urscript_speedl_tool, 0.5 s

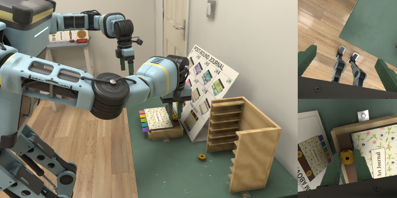R 87 470 758, 0 100 0, -99 0 -17, 25. L -120 383 1041, 0 100 0, 42 0 -91, 110. Base. Camera 543, -2 46 89, 100 3 0

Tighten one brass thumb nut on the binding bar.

speedl(in_tool([0.000, -0.001, 0.000, -0.01, 0.00, 1.96]), a=5) # right
rq_move(204) # right
speedl(in_tool([0.000, 0.000, 0.000, 0.00, 0.00, 0.00]), a=5) # left
rq_move(0) # left
set_base([0.000, 0.000, 0.000])
